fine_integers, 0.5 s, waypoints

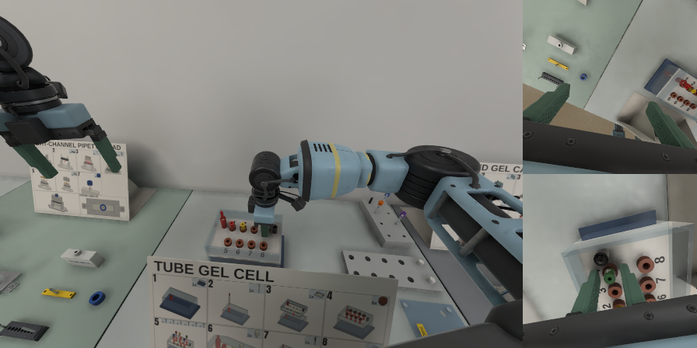R 467 -80 968, 1 -1 -100, -96 28 -1, 30. L 505 298 1200, 0 0 -100, 0 -100 0, 110. Base. Camera 156 -14 1405, 79 -13 -60, -17 -99 0
46664,-7955,96809,18857,-25124,237,2965,50477,29820,120020,31402,9,31,11000,0,0,0

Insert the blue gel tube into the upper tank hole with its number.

46854,-9401,101786,18877,-25102,15,2965,50420,29801,120092,31412,19,-3,11000,15,-24,3
